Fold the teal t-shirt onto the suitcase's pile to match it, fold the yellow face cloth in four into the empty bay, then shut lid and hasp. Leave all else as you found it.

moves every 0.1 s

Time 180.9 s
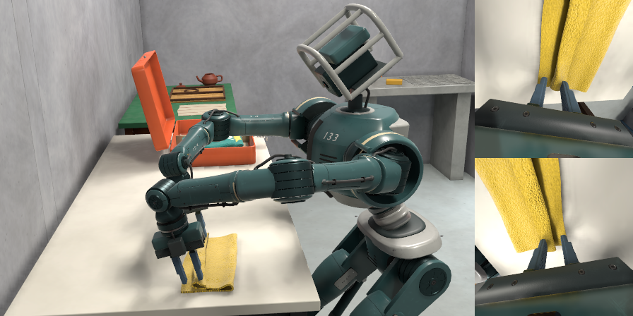C518 R470668593524597500403524500028e480607664 L470668538525597500597475500028e525597511

hold
hold
hold
hold
hold
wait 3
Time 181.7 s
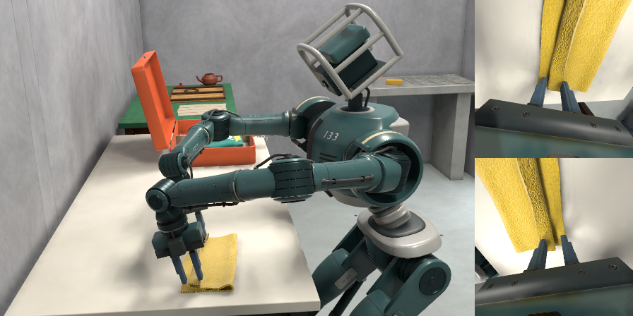C518 R469668593524597500403524500028e480607664 L470668538525597500597475500028e525597511

R497501499500500503500 L497501500500500503500
R494502499500500506500 L493501500500500507500
R491502500500500509500 L490501499499500510500
R489502500500500510500 L488502500499499511500
R488501500500500508500 L487502500500499509500
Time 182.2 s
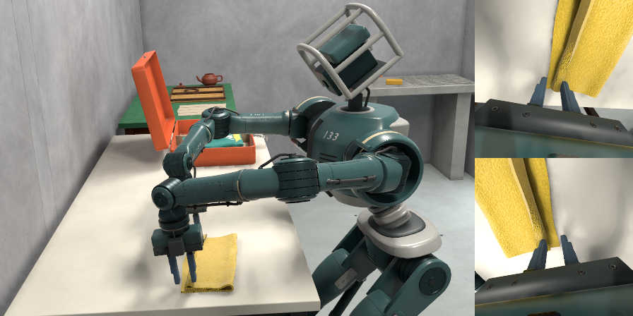C518 R465669593510599500401510500028e480606664 L465669538510600499600490500028e527596508

R489501500499500506500 L487501499500500506500
R489501500500500505500 L488501499500500504500
R489501500500500504500 L488501500500500504500
R489501499500500503500 L489501500500500504500
R490500500500500503500 L490501500500500503500
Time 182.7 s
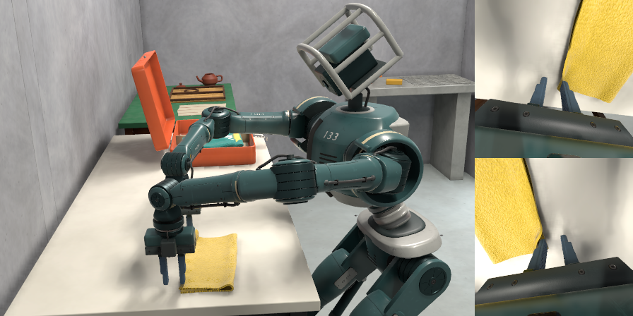C518 R459669593503600500400503500028e480605664 L459669538502600500600498500028e526597509

R492500500500500503500 L492500500500500502500
R494500500 L495500500500500502500
R497500500500500501500
L499501499
hold
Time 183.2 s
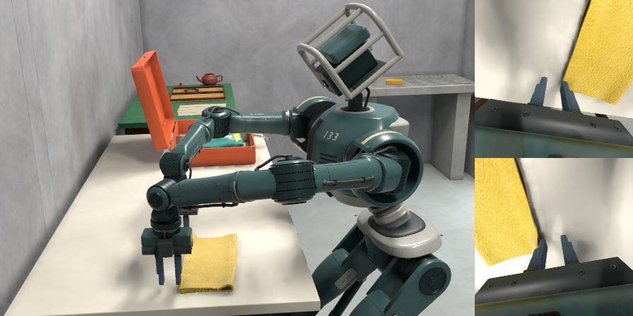C518 R457669593500600500400500500028e480605664 L457669538500600500600500500028e526597510

L500500500
R499499500 L499499501
R494494501500499500500 L495493501
R490488503500497500500 L491487502500498500500
R491484507499492499500 L492484505500493500500
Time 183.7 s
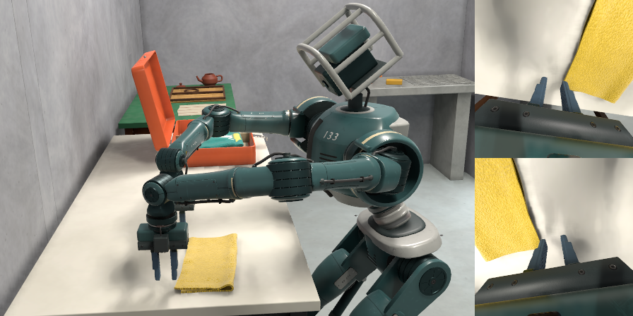C518 R454666594500600500400500496028e480604664 L454666539500600500600500503028e524597512

R496484511499487499503 L496485508500488499503
R499485517500484500500 L500487511500484500500
R502486521500483500500 L503489515501482500500e500489504
R504488525500482500500 L505490518501482500500e500487505
R505490528500482500500 L506492520500482500500e500489505
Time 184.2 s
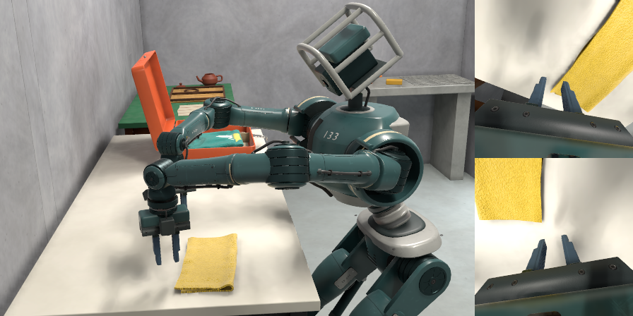C518 R455658605500600499406500465031e481600674 L455659547500600500594500534031e523591515

R506490530500482500500 L508493523500482500500
R507491531501482500503 L509494524500481500503
R508492531501482500500 L509495523500481500500
R508492529500482499500 L509497523500482500504
R509492527500482499500 L509498523500482500500
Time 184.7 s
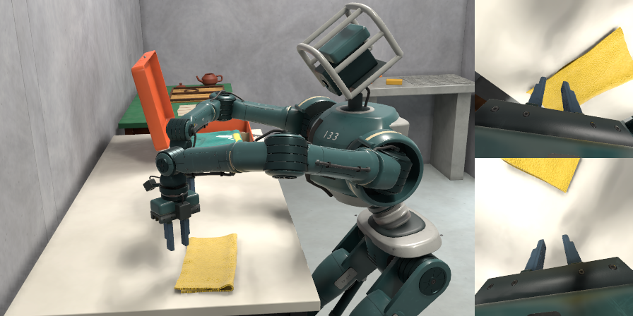C518 R459653622500600499424500435034e484598691 L461656560500600500576500565031e523587518

R510494525501482500500 L509499522500482500505
R511494525501482500500 L510500523500482500500
R511494524500482499503 L510501523500482500505
R513494523500482499500 L511501523500482500500
R515494523500482500500 L512501524501481500500
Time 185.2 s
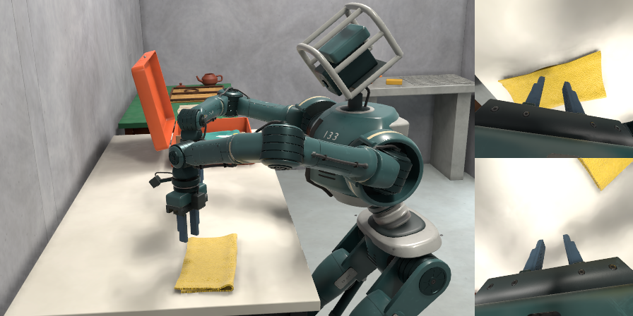C518 R466650635500600500451500413037e490598705 L467657572500600500549500587036e522583522

R516495523500483500500e514497524 L513501525501481500500
R517495523501483499500 L514503526500482500500
R518495523501482499500 L515504526500482500503
R519496522500482500503 L514504525500482500500
R519497520500484500500 L514504524500483500500e498491515
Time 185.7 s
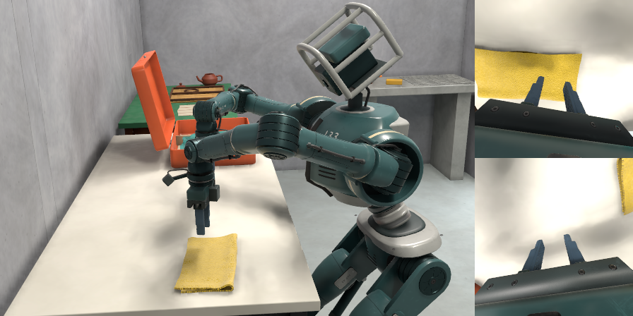C518 R476647647500600500483500401040e498599718 L475658586500600500516500599039e520579529

R517497518500486500500 L513505522500485500500
R514498514500488499500 L510504517500488500500
R510499510501491499500 L508503513500491500500
R505500505 L505502507501495500500
R502500501500499500500
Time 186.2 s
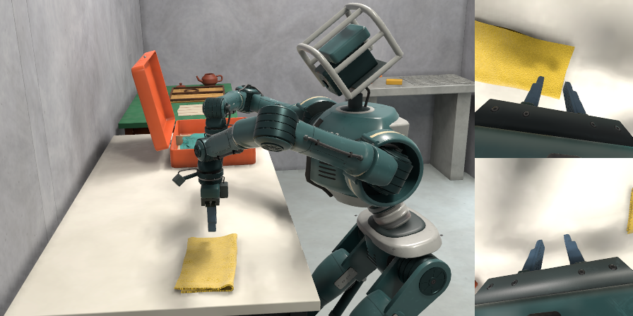C518 R482646653500600500500500400040e504600724 L480660593500600500499500600039e519576535

L500500500500500500500
R500500500
L500502500
L499510500
L499518501
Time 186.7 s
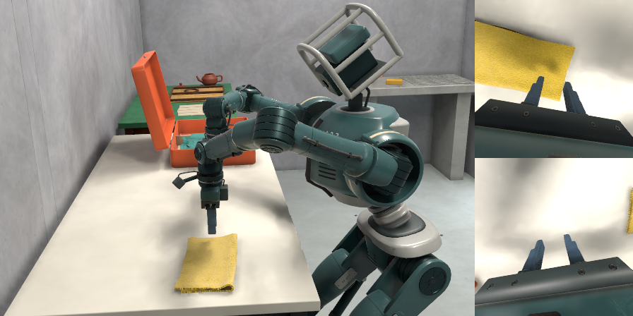C518 R482646653500600500500500400040e504600724 L480663593500600500499500600039e519577535

L499521501
L500520501
L500512501
hold
L500500500
L500500500499500500500
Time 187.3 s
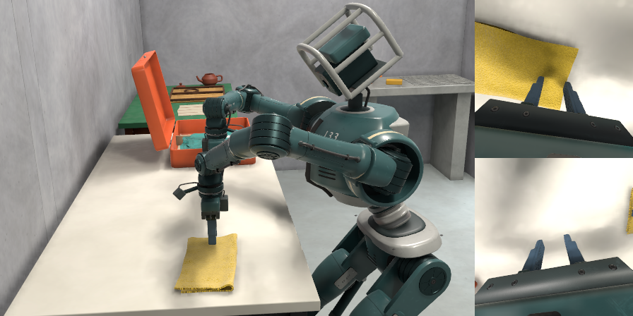C518 R482646653500600500500500400040e504600724 L480670594500600500499500600039e517581536

hold
hold
hold
L500501500
L500503500
L500504500
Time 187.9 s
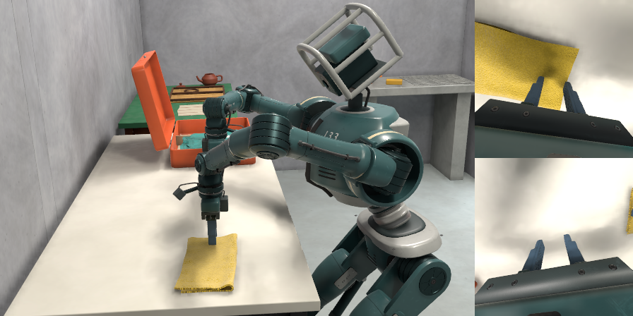C518 R482646653500600500500500400040e504600724 L479670594500600499499501600039e516582537

L500503500
L500503500
L500503500
L500503500
L500503500
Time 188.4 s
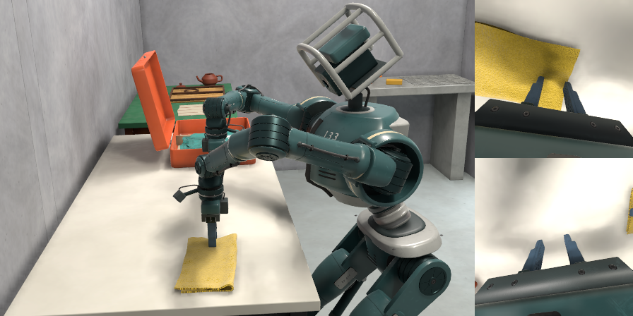C518 R482646653500600500500500400040e504600724 L479672594500600499499501600039e516582537

L500503500
hold
hold
L500503500
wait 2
L500503499500500500495
L500503498
L500503498500500500492
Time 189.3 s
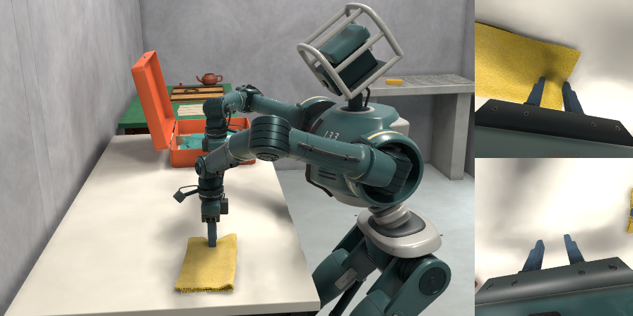C518 R482646653500600500500500400040e504600724 L479672594500600499499501600030e516582537

L501503497
L501503497500500500494
L501503496
L501503497500500499494
L501503496
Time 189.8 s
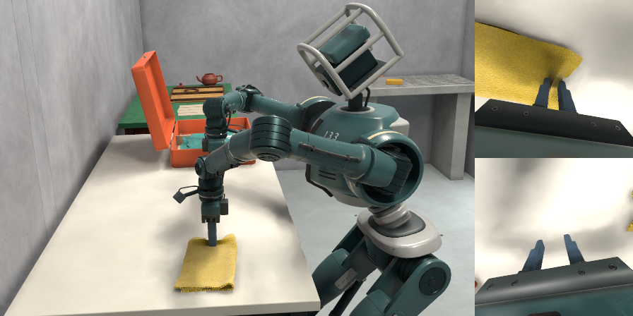C518 R482646653500600500500500400040e504600724 L479672592500600500499500600017e516582535

L501503497500500500493
L501503497
L500504497500500500495
L500504496
L501503496499500499495
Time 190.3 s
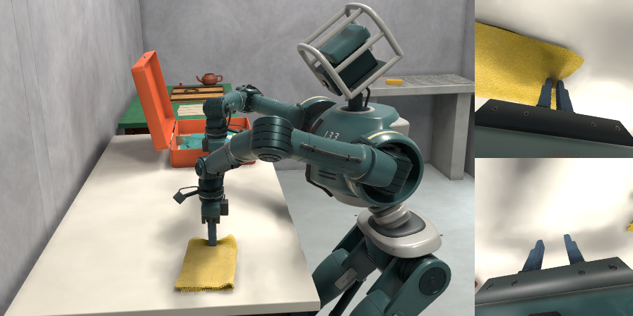C518 R482646653500600500500500400040e504600724 L479671591499600501499499600009e517582534

L501503495499500499495
L501504496499500500495
hold
hold
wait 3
L500495498502500499500
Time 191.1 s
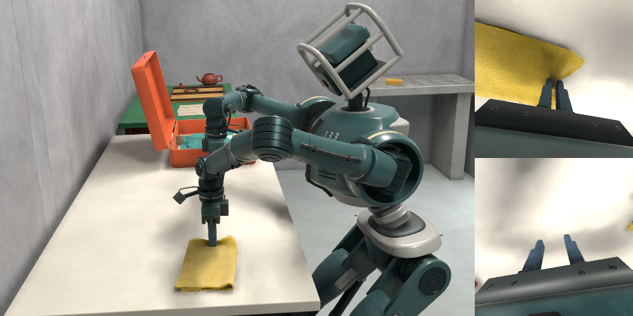C518 R482646653500600500500500400040e504600724 L480671591499600500499500600009e517582534

L500490496504500499500
L501484493507501500500
L501478492510501500500
L500476489511501500500
L500478486510501500500
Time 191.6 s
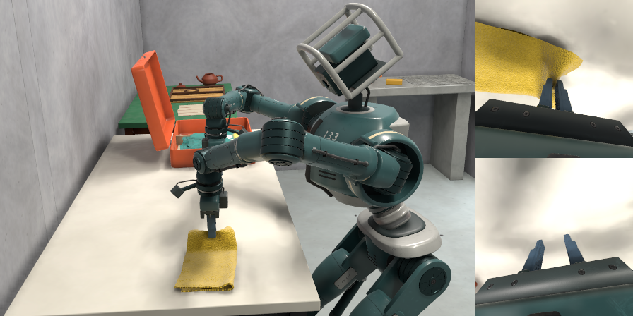C518 R482646653500600500500500400040e504600724 L479662587500599514500486599008e523581522

L500481484510501500500
L500483482510501500500
L501485480509501500500
L501487479509501500500
L500490478509501500500
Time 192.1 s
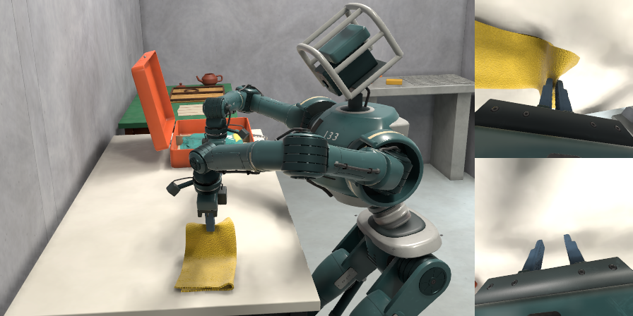C518 R482646653500600500500500400040e504600724 L479652576500595532502468595008e533584507

L500493478508501500500
L500496486505501500500
hold
hold
hold
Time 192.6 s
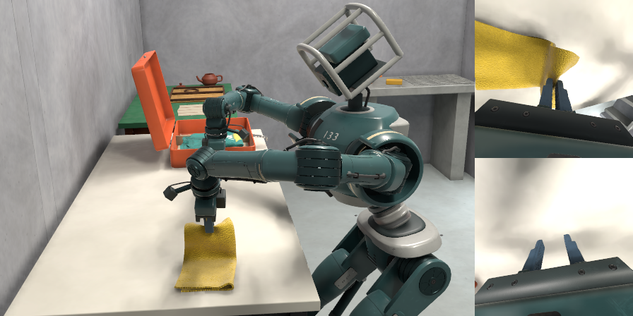C518 R482646653500600500500500400040e504600724 L479650570501592539503461592007e537587501

L500500500501500500500
hold
L500500499
L499500493503500500500
L499500486506501500500
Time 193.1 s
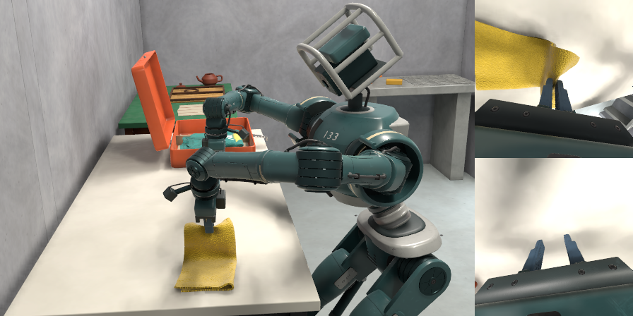C518 R482646653500600500500500400040e504600724 L479650569501591541503459591007e538588500

L499500480509501500500
L499500477511501500500
L499501475511501500500
L499503476510501500500
L500508477509501499500
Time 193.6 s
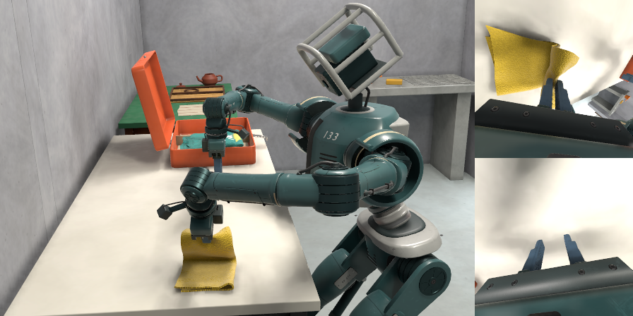C518 R482646653500600500500500400040e504600724 L478651556502582557504443582007e545597493

L500514479508501500500
L500518481506500500500e506512495
L500520484504500500500e504508497
L500521488e502509498
L500521492
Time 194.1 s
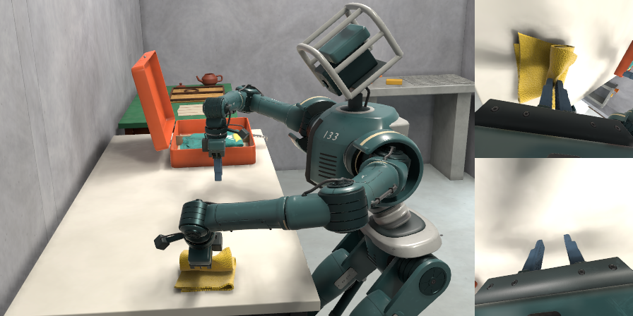C518 R482646653500600500500500400040e504600724 L478661546503576565504435576007e548604490

L500518496
L500513499
L500506499
L500502500
hold
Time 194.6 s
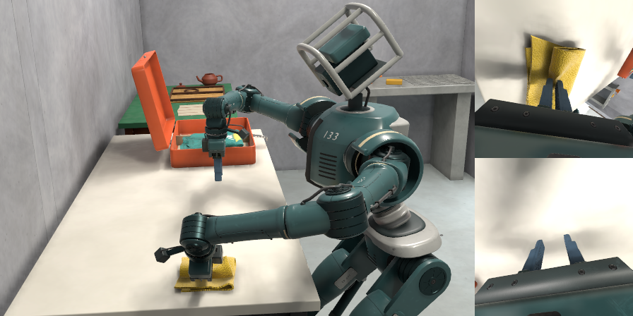C518 R482646653500600500500500400040e504600724 L478666545503576564504436576007e548606490

hold
L500501501498500500507
L500500501494500500510
L500500501491500500504
L500499500490500500503
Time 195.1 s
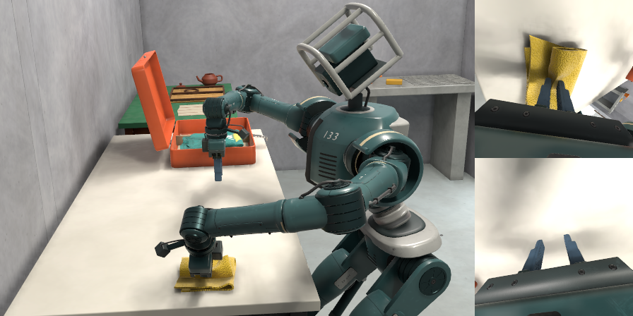C518 R482646653500600500500500400040e504600724 L478666545503582557505443582013e547604491

L500499499489500500500
L500499499488500501512
L499500498488500501500
L500501497489500500500
L500501497489500500500
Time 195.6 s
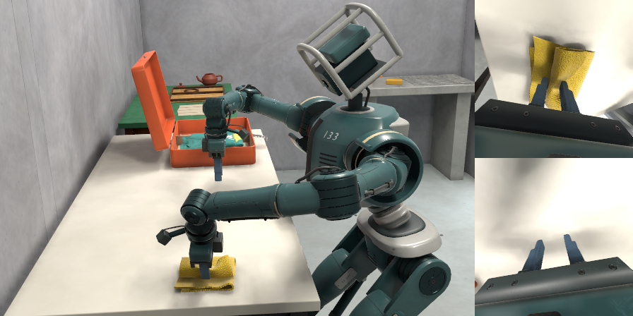C518 R482646653500600500500500400040e504600724 L478666544501593537505463593025e545598493

L500500496488500500503
L500500495488500500500
L500501495489500500500
L500501493489500500500
L500502490488500500500e495488507
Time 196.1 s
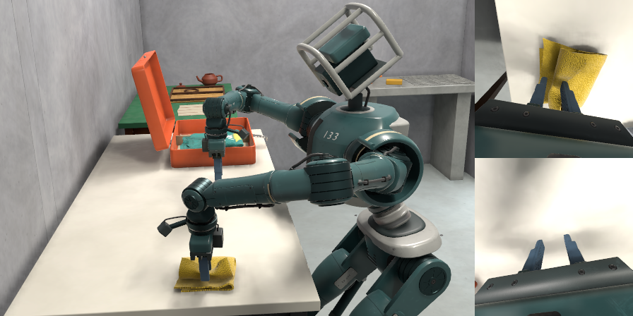C518 R482646653500600500500500400040e504600724 L478666541501599516505484599028e542593496

L499502486488500500500e495489507
L499502482489500500500e498493504
L500502481492500500500e500496501
L500502482495500500500
L499502482
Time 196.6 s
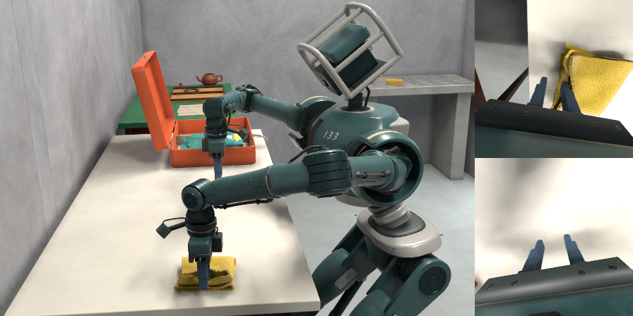C518 R482646653500600500500500400040e504600724 L477667531500600500505500600028e541589498

L500501483499500500500
L500499486
L500495488
L500490489
L500485492
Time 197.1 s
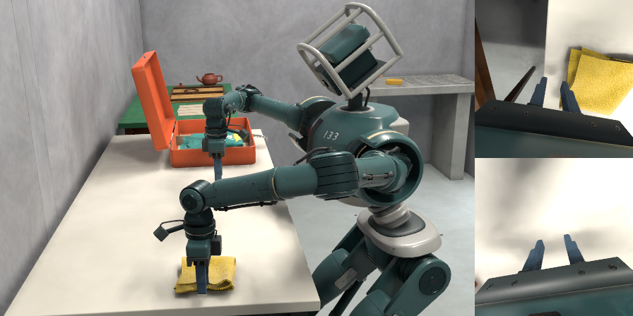C518 R482646653500600500500500400040e504600724 L477664524500600500506500600028e544589495

L499484495
L500485498
L500485499
L500484500
L500485501
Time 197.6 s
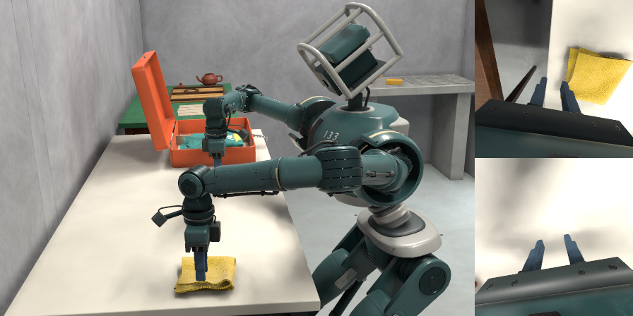C518 R482646653500600500500500400040e504600724 L477656523500600500505500600028e546587495

L500485501
L500485501
L500486501
L500489502
L500492502
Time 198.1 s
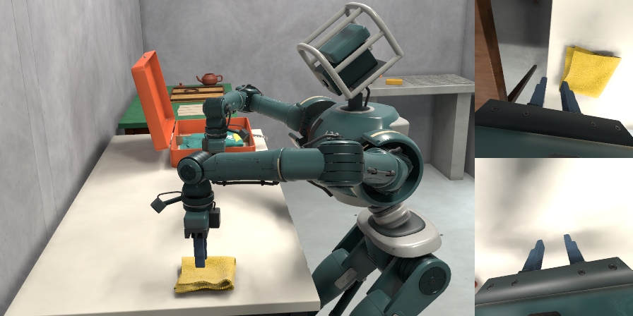C518 R482646653500600500500500400040e504600724 L477648524500600500505500600028e547584496

L500496501
hold
hold
R500499489 L503497498e504496500
R500499478 L506493496500499500500
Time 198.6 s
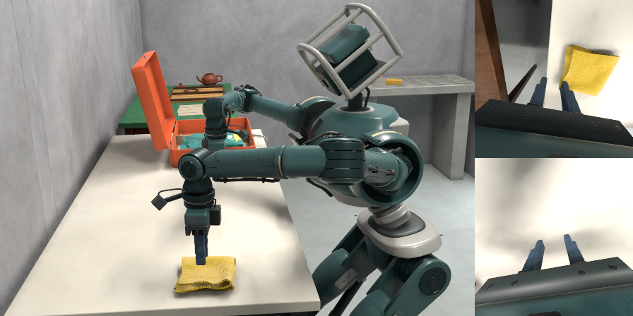C518 R482646650500600500500500400040e503600723 L478647523500600500505500600028e547583496

R500498467500501500500 L510489494500498500500
R500498459 L513487494501497500500
R500498456 L514486494
R500498456500501500503e479490460 L515487494500498500503
R499499456 L515487495500497500500
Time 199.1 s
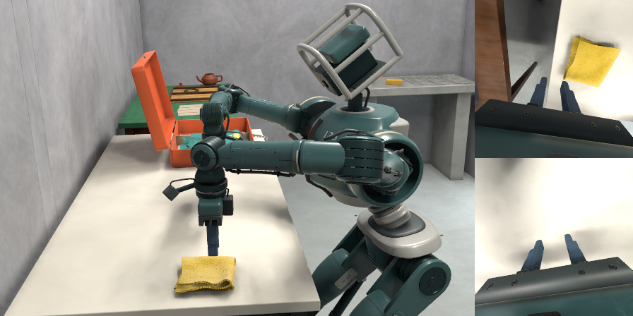C518 R481645627501600501498501400043e490596704 L485639520500600500501500600028e555581492

R499499456 L515487495500497500500
R500500456 L516488496500498499500
R500500456499500501500 L517488497500498499500
R499500457499501501500 L517488498500498500500
R499501455 L517487499500497500500
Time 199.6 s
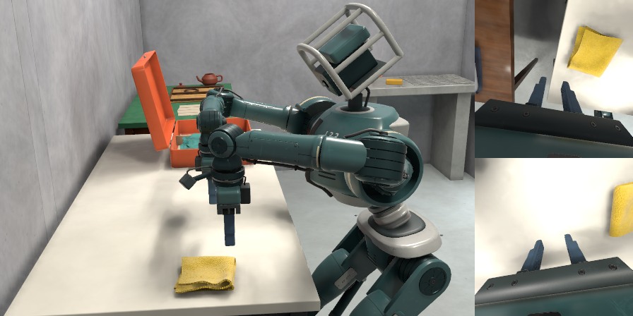C518 R481645603500600501497501400043e483594680 L494632518500600500496500600031e564581489

R499503454 L518489499500497500500
R499504454e501498455 L519489500500497500500
R499505455 L520489500
R499506456499501500500 L521489500500498499503e517499497
R499509459 L521489500500497499500
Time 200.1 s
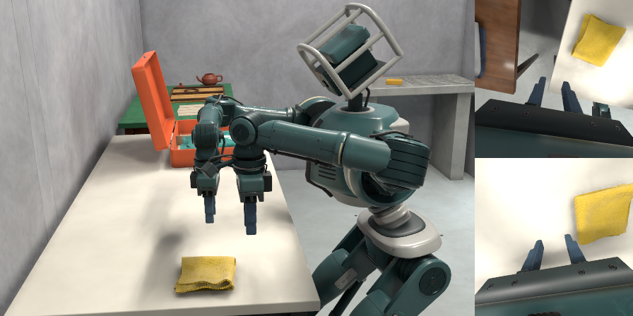C518 R480648577501600500496500400043e483594655 L505626517500600500491500600034e573582487

R499511462 L521489501500497500500
R499514468 L521490500500497500500
R499517473 L521490500500497499500
R499518481 L517491501501498499500
R500517487 L513494500501498500500
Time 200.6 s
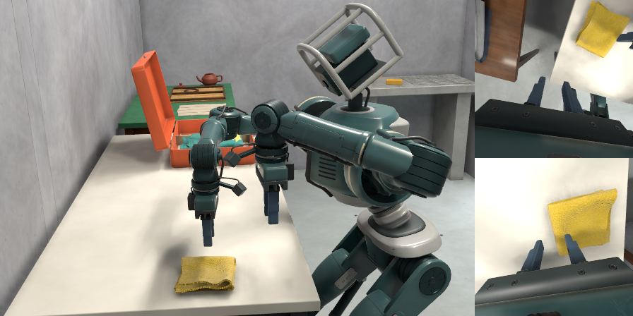C518 R480657562500600500496500400043e487599638 L516620517500600501486499599034e581584485

R500511493 L508497500
hold
hold
hold
R498506497501501500500
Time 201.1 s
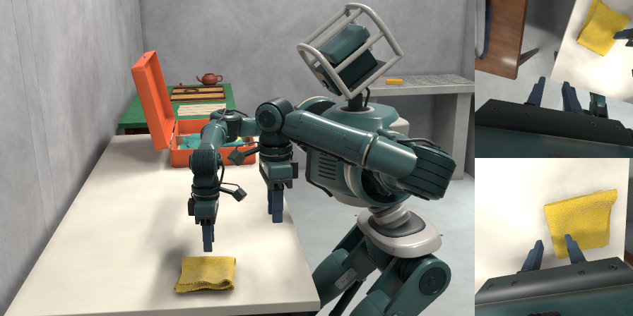C518 R479658561500600500496500400043e488601636 L517620517500600501485499599034e583585484

R497512494501502500500
R498515494
R498515496500501501500
R498516498
R499515499
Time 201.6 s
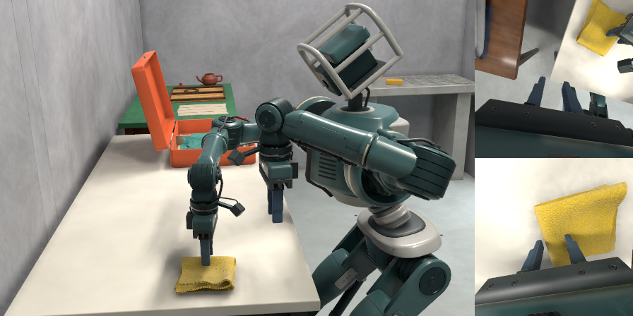C518 R478667559500600501494501400043e489605633 L517620517500600501485499599034e583585484

R500509500
R500503500
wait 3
R500501500
R500502500
R500503500
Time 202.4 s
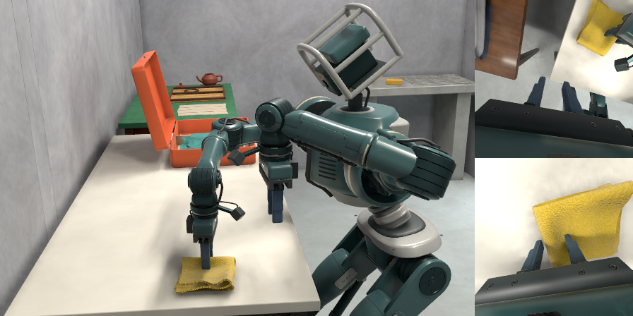C518 R478669559499600501494500400043e489607633 L517620517500600501485499599034e583585484

hold
R500502500
R500502500
R500502500
R500503500
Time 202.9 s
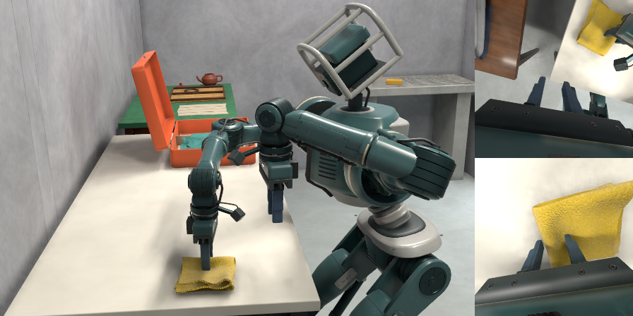C518 R478669559499600500494500400043e489607633 L517620517500600501485499599034e583585484

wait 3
R500503500
hold
hold
R500502500500500499495
R500503499
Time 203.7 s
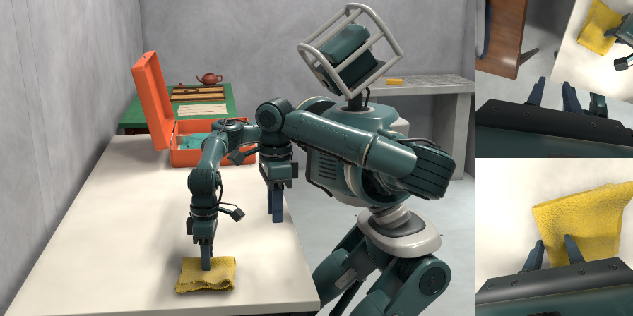C518 R478670558500600499494499400038e489607633 L517620517500600501485499599034e583585484

R500503499501500500491
R500503499
R500503499501500500492
R500503499
R500504499501500500493
